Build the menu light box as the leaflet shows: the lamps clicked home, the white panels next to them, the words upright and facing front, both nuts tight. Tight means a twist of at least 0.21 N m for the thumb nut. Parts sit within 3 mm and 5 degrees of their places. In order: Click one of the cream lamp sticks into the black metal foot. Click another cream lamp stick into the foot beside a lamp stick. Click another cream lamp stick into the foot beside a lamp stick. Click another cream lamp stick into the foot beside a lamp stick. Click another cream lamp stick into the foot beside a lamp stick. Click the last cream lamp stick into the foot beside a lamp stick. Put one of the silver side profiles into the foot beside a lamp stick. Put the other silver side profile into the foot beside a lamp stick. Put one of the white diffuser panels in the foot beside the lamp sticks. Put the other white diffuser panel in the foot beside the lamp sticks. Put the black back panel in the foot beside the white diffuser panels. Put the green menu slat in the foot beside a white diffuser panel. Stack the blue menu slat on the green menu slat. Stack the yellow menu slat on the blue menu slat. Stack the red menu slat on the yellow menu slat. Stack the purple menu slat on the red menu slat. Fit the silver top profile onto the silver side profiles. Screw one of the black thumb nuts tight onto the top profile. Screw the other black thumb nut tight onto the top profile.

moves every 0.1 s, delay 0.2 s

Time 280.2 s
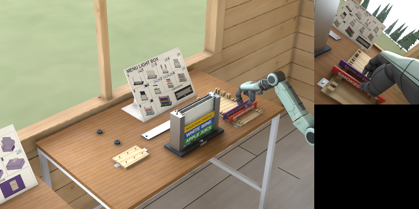C530 R614810776490599509432487572025t519535649i531578650m508578650r487549579e685798689

hold
hold
hold
R500506500t500504500i500496500m500497500
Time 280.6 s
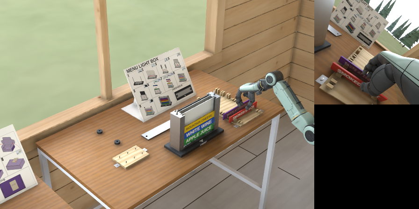C530 R614813776492599508431489572025t519535649i531578650m508578650r487549579e685798688

R500513499t500505500i500495500m500495500
R500515499t500505500i500494500m500495500
R500513500501500500500t500505500i500494500m500495500
R500508500t500504500i500494500m500495500
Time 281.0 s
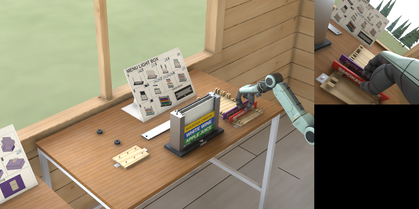C530 R614818776492599508431489572014t519540649i531572650m508573650r487549579e686799687

Rt500504500i500494500m500495500
R500502500t500504500i500494500m500495500
R500503500t500504500i500494500m500495500
R500503500t500499500i500499499m500495500
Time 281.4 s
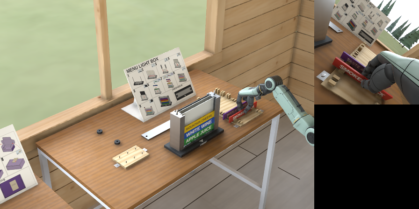C530 R614819776492599509431488572005t520544649i531566651m508568650r487549579e686799686

R500503500t500503499i499496499m500499500
Rt501509497i499495498m500498498r500500499
Rt501515495i499493497m499497497r500500496
Ri498492497m499495497
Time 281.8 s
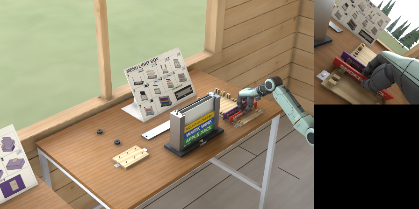C530 R614820776492599509432488572003t519544649i531565651m508566650r487549579e687799685

Rr500500497
R500498500r500500497
R500492500t502513496r500500497
R500484500r500501497
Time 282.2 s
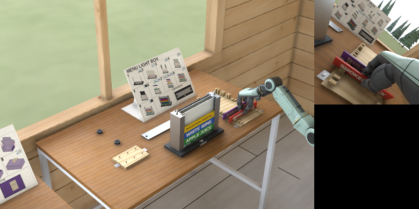C530 R614820776492599509432488572001t519545648i531565651m508566649r487549574e687799685

R500478498r500501497
R501475494
R500471484r500501497
R498468475
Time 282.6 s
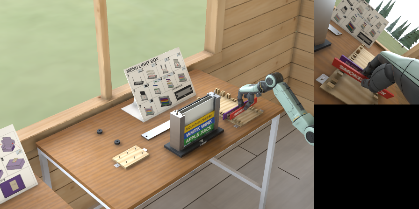C530 R614812775492599509432488572001t519545648i531564650m508566649r487550571e685798687

R495466467500501500500
R490466462r500501499
R484467461
R479468461
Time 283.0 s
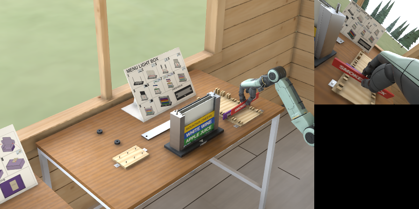C530 R611795759491599510432487572001t519545648i531564650m508566649r486551568e683798685

R475469463
R472470465
R468472466500500500500
R465473467
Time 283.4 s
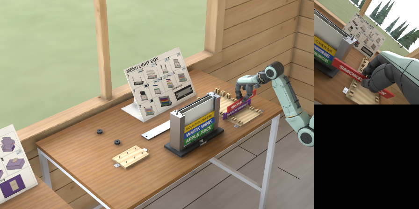C530 R602783745491599510432487572001t519545648i531564650m508566649r486552568e674796686

R463475469
R461476472
R459477474499499500500
R458478475
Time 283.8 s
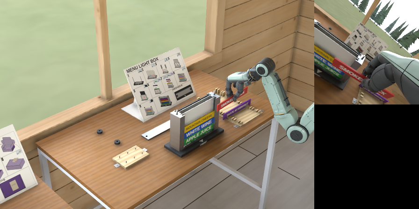C530 R586772731491599510433487573001t519545648i531564650m508566649r486552568e658790685

R456479477
R455481478
R454485480499499500500
R455489483
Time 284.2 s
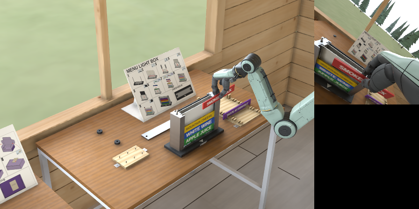C530 R564762720492599509432488572001t519545648i531564650m508566649r486552568e641781682

R463498488
R473506492500500500500
R485513496
R494515499
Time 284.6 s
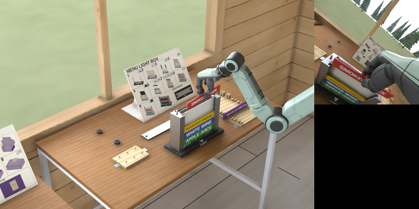C530 R550762715493599508431489572001t519545648i531564650m508566649r486552568e632774679

R499511500
hold
hold
hold
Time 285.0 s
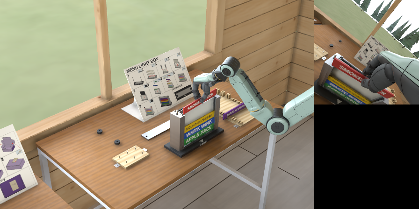C530 R548766714493599508431489572001t519545648i531564650m508566649r486552568e633775678

R500501501499501501500
R500502501498502501500
R500503501498502501500
R500502501499502501500
R500501501
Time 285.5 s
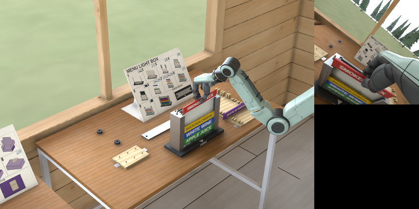C530 R548767715492599506433490574001t519545648i531564650m508566649r486552568e634776678

R500500500
hold
hold
R500500500499501499500
hold
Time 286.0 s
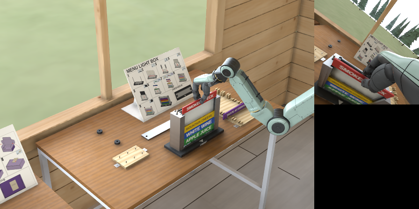C530 R548768715491599506434490574001t519545648i531564650m508566649r486552568e634776678

R500501500
R500503499
R500504499
R500505500
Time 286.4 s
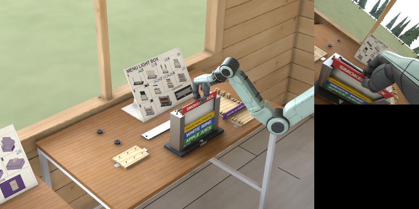C530 R548768715492600505435491575001t519545648i531564650m508566649r486552568e634776678

R500506500
R500506500
R500504500
hold
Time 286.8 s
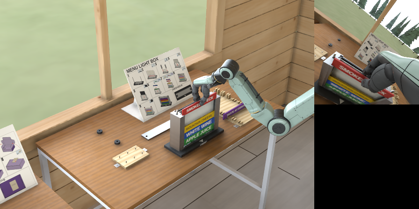C530 R548771715492600505435491575001t519545648i531564650m508566649r486552568e635777678

hold
hold
R501500500504500503500t501507498i499496498m500498499
R501502500509501507500t499500500i500499500m500499500
R501504499512501510500t500499500i500501500m500501500
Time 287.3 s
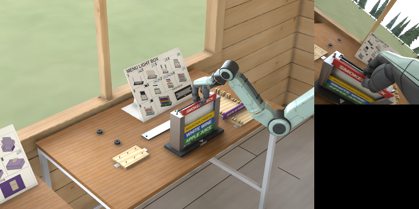C530 R548771715491599508435488575002t519544649i531564650m508566649r486552568e636778677

R501505498514500512500i500501500
R501506498515500513500t501500500i500501500m500501500
R501505499515500513500i500502500m500502500
R502505499514500512500t501498499i500505500m500505500r500500501
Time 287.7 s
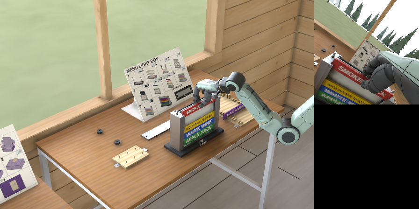C530 R548773715472591529440460569007t519540649i531566651m508567650r486552568e648787671

R502504499515500512500t501498499i500507500r500498505
R501505498515499513500m500503500r500499506
R502505497515499513500r500499506
R503505497515499513500t501502499r500499506
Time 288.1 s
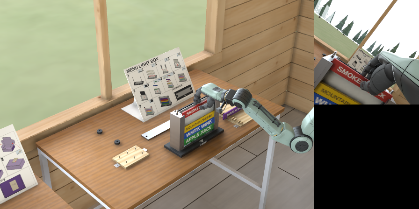C530 R548774715456576548450435557018t519536649i531573650m508572650r487550573e662795667

R502505497515499513500m500501500r500498505
R502505498514500513500t501503499
R502506498514500513500r500500502
R501506498513499511500t500503500r500500501
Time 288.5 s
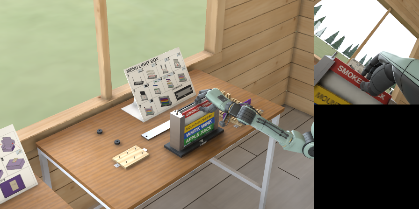C530 R549774714445558560462418543017t520537648i531573651m508573650r487548579e675799665

R501506499512499510500
R500506500512499510500t500501500
R500508500511499510500i500499499
R499508501511500510500t501505499i499496498m500497499r500500499
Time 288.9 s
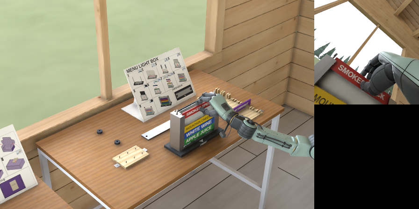C530 R550776712436534569477406525016t519538648i531573651m508573650r487548580e681801664

R498510502510500509500t501509498i499493498m500495498r500500496
R498513502507500507500t501511497i499492498m500494498
R497518503505500505500m500495498r500500496
R497523504t501507499i499494499m500497499r500500497
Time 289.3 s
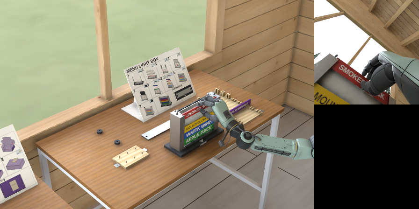C530 R551778711433519571487402514013t519540648i531571650m508571649r487548576e682801664

R497523504t500500501i500498500m500501500r500500497
R497520504500500500500r500501497
R496514505t500500501i500497499m500499500
Rr500501498
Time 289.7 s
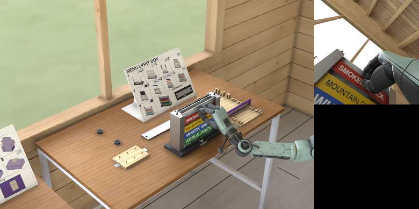C530 R551788711432516571489401511005t520545647i531569650m508570648r487549572e681801665

Rt500498501r500501499
Rt500496501i499498500m500500501r500501500
Rr500500502
R497503504t500495501i499500500m500501501r500499503
R498503503t500492501i500504500m500505501r500499505
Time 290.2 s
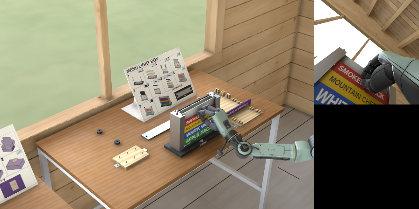C530 R551788711432516572489401511004t520545647i530568650m508569649r487550571e681801665

R501500500t500491501i501508500m500508501r500499506
R505496497t500492501i501508500m500508501r500499506
R509492495499500499500i500506500
R513492494497500497500
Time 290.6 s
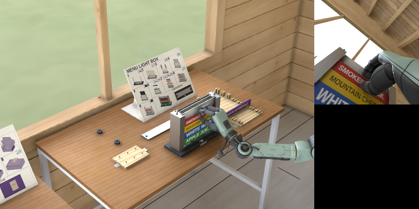C530 R551787711432516572489401512021t520536648i531576650m508577650r487549578e683801664

R520491500494500495500
R530492507492500492500
R535493513491500491500
R534495515491500491500
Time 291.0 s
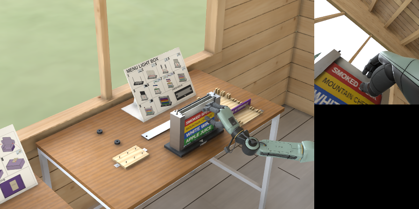C530 R560784711434528570481404520026t519534649i531578650m508579650r487548580e693802664

R532497516491500491500
R529499518491501492500
R526501520491501492500
R525502521491501492500
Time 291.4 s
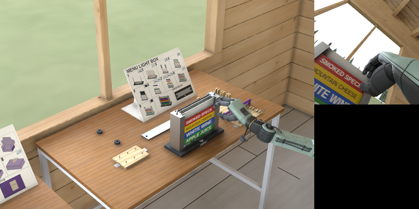C530 R576784719439548564467412534026t519534649i531579650m508579650r487548580e706802662

R524503522492501492500
R522505523492500492500
R521506523491500491500
R519506525491501491500
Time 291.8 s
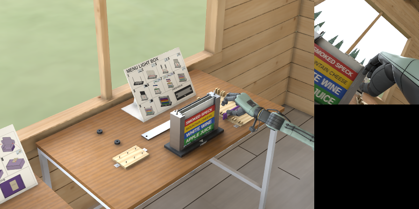C530 R586786727445561557458421544026t519534649i531579650m508579650r487548580e711802660

R518507527491501491500
R518509529491501491500
R518510535489501490500
R518512541488500489500
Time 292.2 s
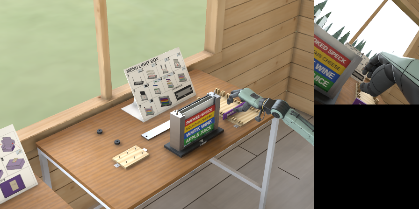C530 R595790739455575548448434554026t519534649i531579650m508579650r487548580e708802659

R516514544487500488500
R514516546487501487500
R511516547487501487500
R509517548487500488500
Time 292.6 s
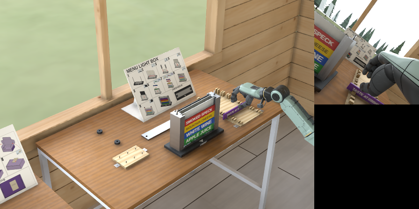C530 R602797757469590532438456565026t520534649i531579650m508579650r487548580e694802670

R508518547487500488500
R506518544488500488500
R503517534490500490500
R501516523493501492500
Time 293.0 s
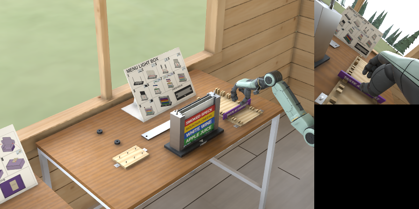C530 R607806779488599511432484571026t519534649i531579650m508579650r487548580e681797691

R500514511496501495500
R500511503
R501507500500500499500
hold
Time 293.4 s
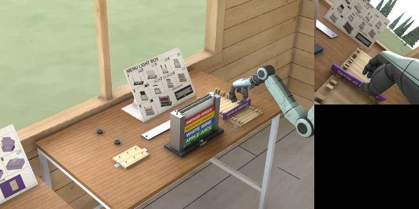C530 R607812783495600505431493572026t519534649i531579650m508579650r487548580e678794698

hold
R499500500
R499501500t500502500i500499500m500497499
R500506500t500506500i500495500m500494499
R500512500500500501500
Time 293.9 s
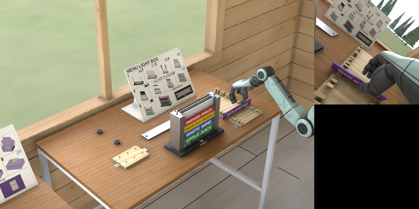C530 R607813783495600505431493572025t520534649i531578650m508578650r487548580e678794698

R500515500t500505500i500495500m500495500
R500514500t500504500i500495500m500496500
R500508500t500504500i500495500m500496500
Rt500505500i500495500m500496500
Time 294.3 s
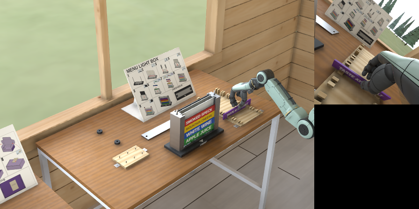C530 R607819784495600505431493572012t520541649i531572650m508571650r487548580e679795696

Rt500505500i500494500m500496500
Rt500505500i500494500m500496500
Rt500502499i500499499m500499500
Rt500507498i499498499m500499499r500500499
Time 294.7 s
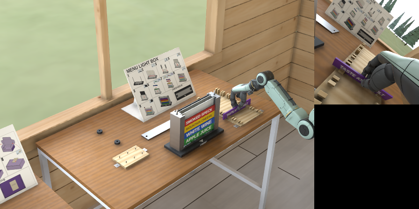C530 R607819784494600505431493572003t520544650i531566651m508567650r487548580e679795696

Rt501512496i499496498m500497498r500500496
Rt501514495i499493497m500495497
Rr500500496
Ri498493498m499494498r500500497
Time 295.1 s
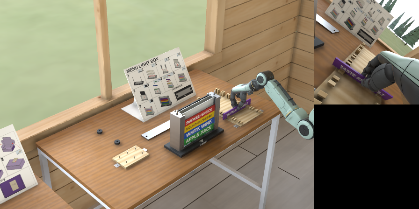C530 R607819784495600505431493572002t520546649i531566650m508567649r487548577e679795696

R500499500m499494498r500500497
R500491500r500500497
R500482500r500501497
R500474500
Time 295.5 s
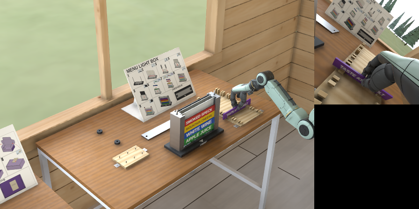C530 R607817784494600505431492572001t520546648i530566650m508566650r487548572e679795696

R500470499r500501497
R500471500
R500475500
R500486500r500501498
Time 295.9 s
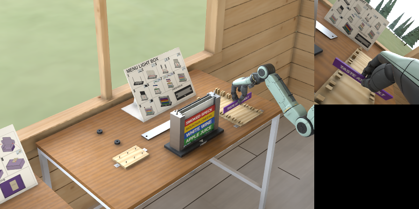C530 R607806784494600505431492572001t520546648i530566650m508566650r487550569e676793700

R500495500
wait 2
R500499500
R500495500e500496500
R500489500e500489499
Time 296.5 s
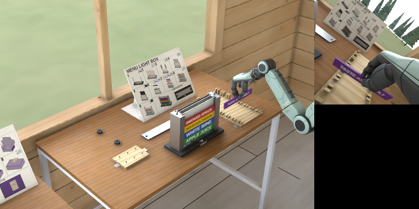C530 R607802783495600505431493572001t520546648i530566650m508566650r487551567e675792701

R501483500e500483499
R501478499e500480500
R500474499e499479501
R500475500e498479502
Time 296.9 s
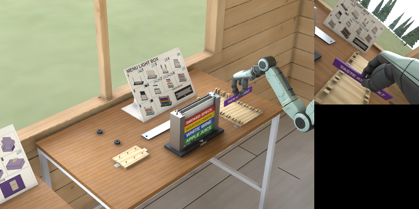C530 R607796784495600505431493572001t520546648i530566650m508566650r487551567e675785701

R500480500e500480500
R500480500e500480500
R500480500e500480500
R500480500e500480500
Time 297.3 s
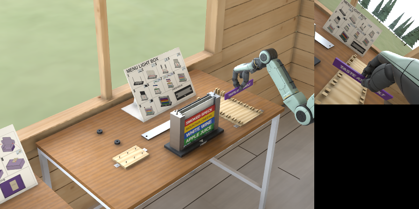C530 R607785783495600505431493572001t520546648i530566650m508566650r487551567e675776702

R500480500e500480499
R500479500e500480500
R500479500e500480500
R500480500e500480499
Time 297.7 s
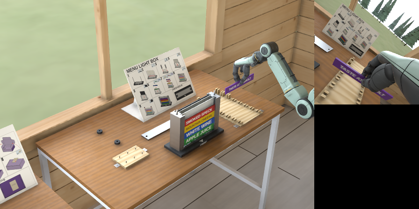C530 R607777784494600505431493572001t520546648i530566650m508566650r487551567e675767702

R500480500e500480499
R500480500e500480499
R500479500e500480499
R500480500e500480499
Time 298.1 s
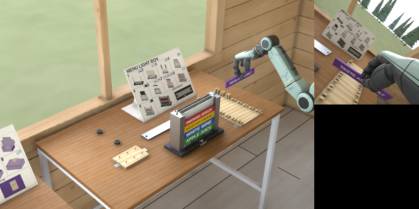C530 R607767784494600505431493572001t520546648i530566650m508566650r487551567e675758702

R500483499e501481498
R501489499e502484497
R501495500
R500498500
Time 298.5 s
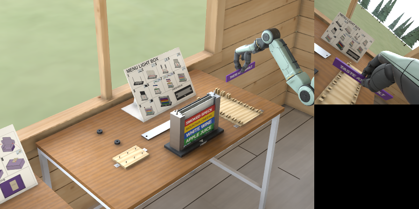C530 R607760783495600505431493572001t520546648i530566650m508566650r487551567e675749701

hold
hold
hold
hold
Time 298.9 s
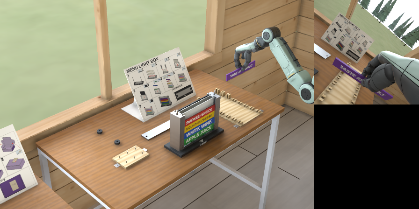C530 R607759784495600505431493572001t520546648i530566650m508566650r487551567e675749701

B503500500
B510500501
B518500502
B525500502
